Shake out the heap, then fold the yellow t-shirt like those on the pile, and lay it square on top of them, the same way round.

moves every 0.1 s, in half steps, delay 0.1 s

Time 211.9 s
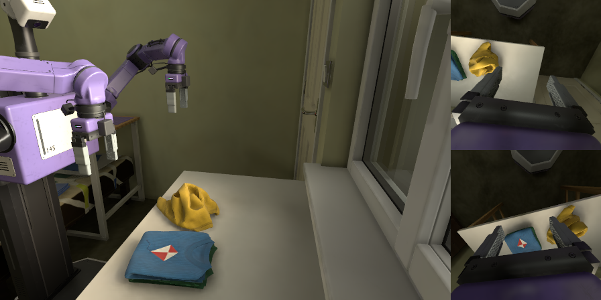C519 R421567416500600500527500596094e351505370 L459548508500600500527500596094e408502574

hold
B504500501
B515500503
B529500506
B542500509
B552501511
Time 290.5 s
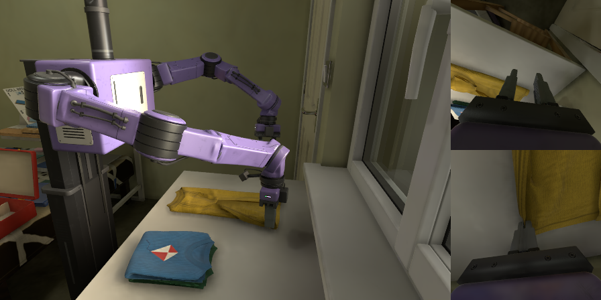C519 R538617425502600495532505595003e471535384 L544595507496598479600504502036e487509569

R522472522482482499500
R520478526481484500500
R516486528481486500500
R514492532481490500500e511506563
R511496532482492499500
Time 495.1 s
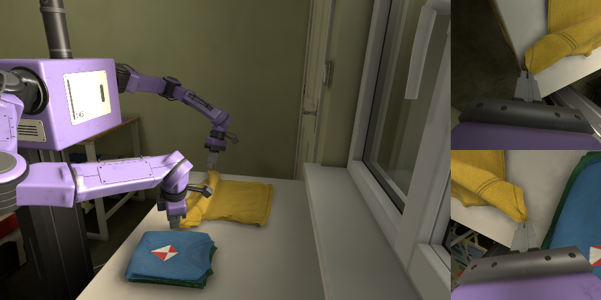C519 R464616422491595531528532410002e403549355 L486616528479595475439468428003e435536592

R468500507e482504491 L469500505
R479500504 L481500505
L489500503
hold
hold
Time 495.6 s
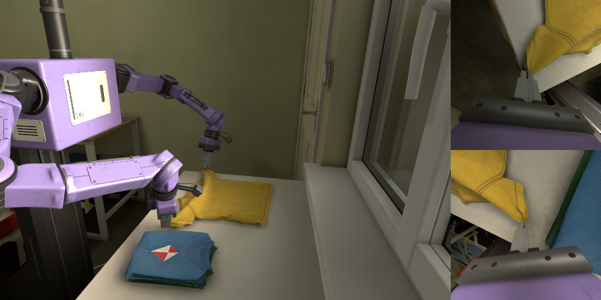C519 R459616423490595531528532410002e400549354 L481616529479595475438468428003e433535594

hold
R498508499 L497508501
R497516498 L497516501
R495516497 L497516501
R497510498
L500504500
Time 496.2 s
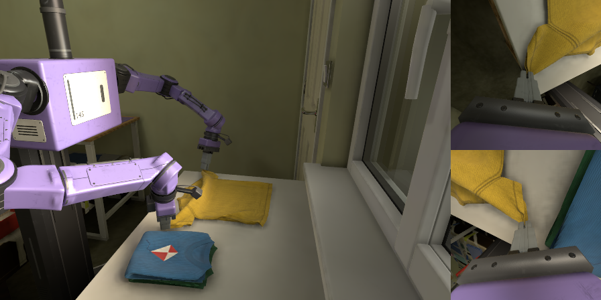C519 R459618423490595531528533410002e400550354 L481618529479595475439467428003e433535593

hold
hold
hold
R500500500500498500516 L500500500500500500516
hold
hold
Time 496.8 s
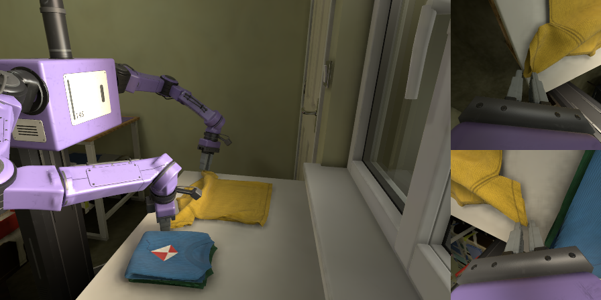C519 R459618423490595531528533410018e400550354 L481618529479595475439467428019e433535593

R500500500500500500500
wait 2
R498490499498504499500 L496490502500496500500
R493474496497512498500 L494472506504488498500
R489454496494524499500 L490454508507478497500
R483440497489536498500 L488440509508466495500
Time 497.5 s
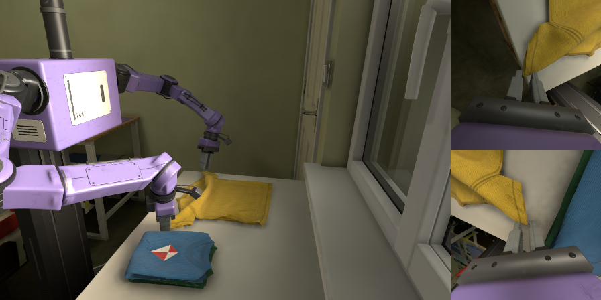C519 R458616422492595530526531409018e399548353 L481616529480595475441468426019e431533595

R484438504488544500500 L485438502509456496500
R486444512489548503500e494480490 L485444494509450496500
R490452524491550504500 L484452481510448499500
R496460535493552503500 L482460471509448501500
R498466543493552503500 L481466461509448501500
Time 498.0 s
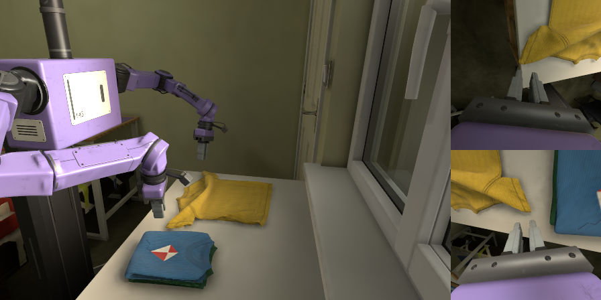C519 R456605424500597525496525403018e398544351 L477605528490597477466475410019e426528599

R501472549493552503500 L480472455509448501500
R504476551492552505500 L479478453507448500500
R504482551492554505500e548500529 L480482451506448501500
R505488543493544503500 L485488459506456501500
R502492527496530502500
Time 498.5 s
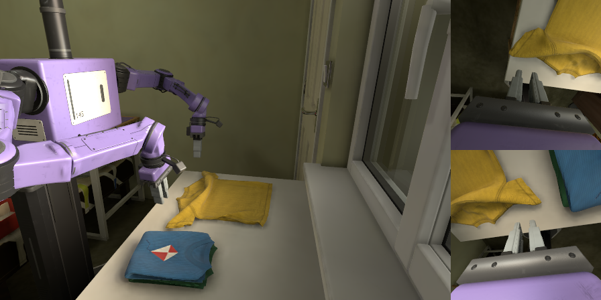C519 R456600434505598519462519410018e406543355 L474600520498598480500480402019e428528597

L497496486
R500498504
L499500497500498500500
L500500500
hold
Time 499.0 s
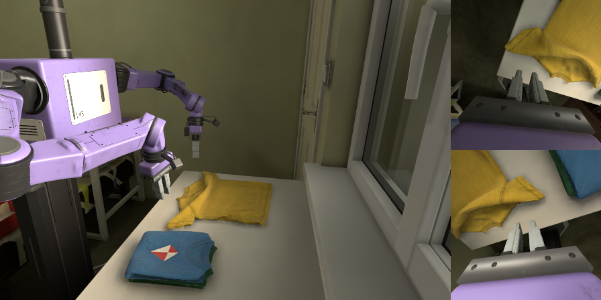C519 R456599436506598517453518414018e408543356 L473599517499598481509482402019e430528597

hold
R503500511499516502518 L496500488502484501518e505512496
R506500525499532502500 L494500475501468503500
R507502535500544504500 L491502464502454504500
R510502538500550504500 L492502463501450505500
R510506538501552505500e532506528 L489504461501448505500
